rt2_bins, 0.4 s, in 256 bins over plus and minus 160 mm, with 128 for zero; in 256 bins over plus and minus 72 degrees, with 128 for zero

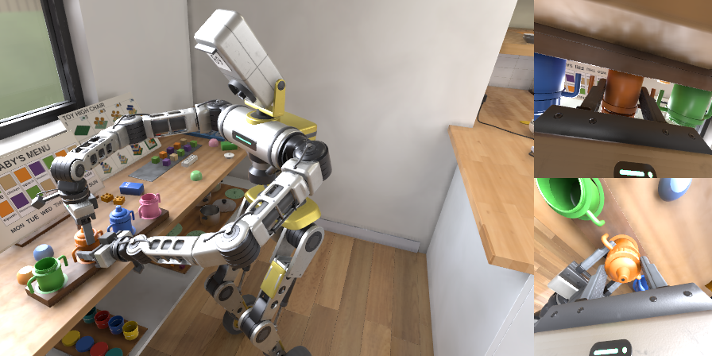R 555 -153 103, -1 -1 -100, 6 -100 1, 59. L 551 -146 55, 43 -84 -32, 89 46 0, 57. Base. Camera 679 756 734, -58 -66 -48, -77 64 4

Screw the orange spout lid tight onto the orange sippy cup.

0 128 128 128 128 128 81 137 128 128 128 128 128 128 147 128 128 128
